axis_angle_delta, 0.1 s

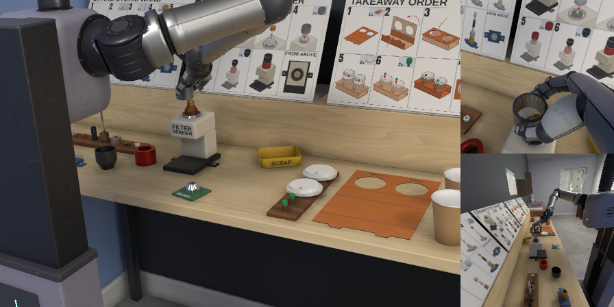R 465 -11 210, 5 67 -74, 100 -7 0, 40, tips 12 12 104, 20 64 105, 5 65 105, -9 34 49. Base. Camera -827 -889 603, 81 47 -35, 49 -87 -5

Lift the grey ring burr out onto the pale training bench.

position: -4.6 4.0 -0.3; rotation: -0.09 0.00 1.00 5.0; gripper: 2.5; thumb: 0.2 2.1 -0.4; index: -0.1 -1.0 -0.2; middle: 0.0 -1.0 -0.3; ring: 0.0 0.1 -0.2
base: 0.0 0.0 0.0
